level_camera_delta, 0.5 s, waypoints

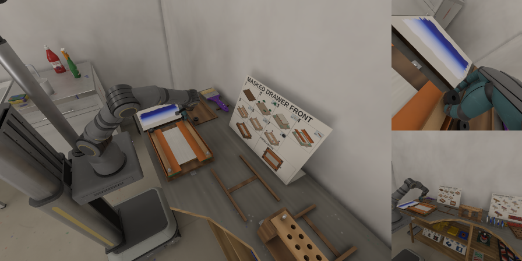R -98 640 746, 0 100 0, -44 0 90, 13, tips 11 22 104, 12 58 105, 6 37 53. Base. Camera 703, -4 71 71, 100 5 0

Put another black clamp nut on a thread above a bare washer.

R500501500500503500503t500497500i500503500m500500500 B500499500
